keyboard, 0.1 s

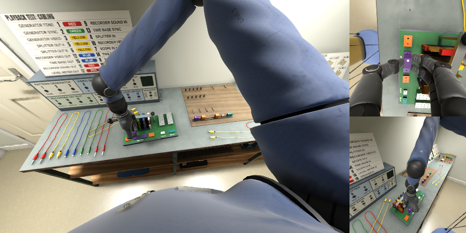R -253 619 361, 0 100 0, -19 0 98, 14, tips 0 -19 175, 15 18 177, -15 18 178. Base. Head -7 52. Camera 713, 0 79 62, 100 0 0

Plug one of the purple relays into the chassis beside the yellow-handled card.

> x14
